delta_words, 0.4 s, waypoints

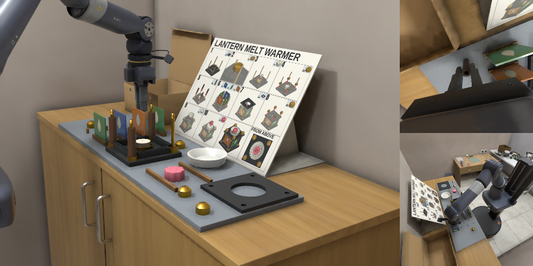R -167 345 1423, 1 100 0, 47 -1 -88, 20. Base. Camera 414, 0 29 96, 100 -1 0

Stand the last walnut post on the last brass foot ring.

R left 1 up 4 close 8 B500500500
